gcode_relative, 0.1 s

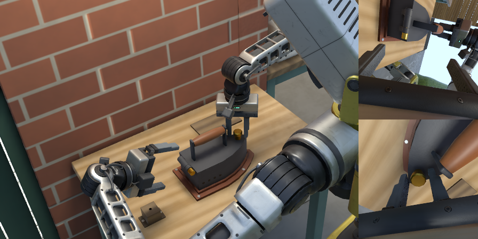R 392 -10 109, 0 0 -100, 75 66 0, 35. L 388 250 159, 0 -90 -43, -8 -43 90, 110. Base. Camera -354 738 1015, 63 -46 -62, -65 -76 -9

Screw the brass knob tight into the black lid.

T1 G91 G1 X0.0 Y0.0 Z0.0 A0.0 B0.0 C12.9 S34.8
